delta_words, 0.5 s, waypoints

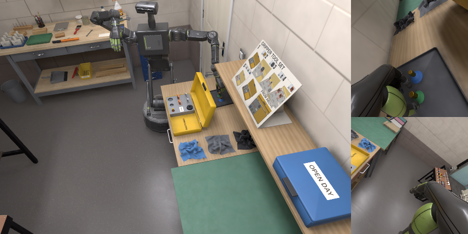R -473 892 1601, 0 100 0, 0 0 -100, 96, tips 15 -12 123, 21 106 124, 4 106 125, -13 107 122, -28 104 102. L 310 1351 1537, 1 100 0, -48 0 88, 19, tips 15 -23 124, 15 -71 125, 7 -43 74, -10 -40 66, -21 -39 60. Base. Camera 1397, -4 73 68, 100 6 0

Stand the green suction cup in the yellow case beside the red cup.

R right 0 tipaway 0 L down 2 close 7t500496500i500505500m500500500r500500500l500500500 B500500500
